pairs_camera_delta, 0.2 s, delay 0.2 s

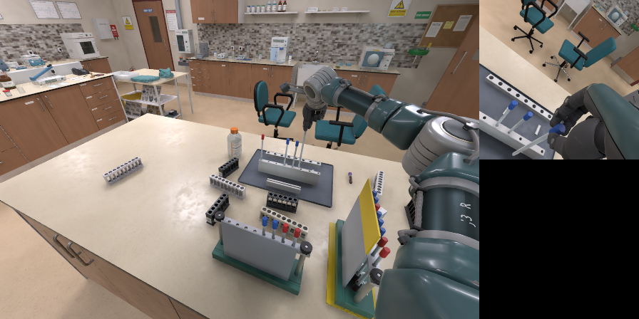R 256 -125 741, 2 77 63, 38 -59 71, 4, tips 16 40 123, 22 61 125, 4 57 121, -10 40 66, -21 39 59. Base. Head -29 35. Camera 654, 0 -81 -58

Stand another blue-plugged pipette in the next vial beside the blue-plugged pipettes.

position x=-24 y=+16 z=-39 rotation rx=-0.1 ry=-15.4 rz=-10.5 grip=-4 thumb thumb_x=+1 thumb_y=+10 thumb_z=-4 index index_x=-1 index_y=-6 index_z=-2 middle middle_x=+0 middle_y=-3 middle_z=-1 ring ring_x=+0 ring_y=+0 ring_z=+0 little little_x=+0 little_y=+0 little_z=+0 | base forward=+0 left=+0 turn_left=+0.0 | head pan=+0.1 tilt=-0.1
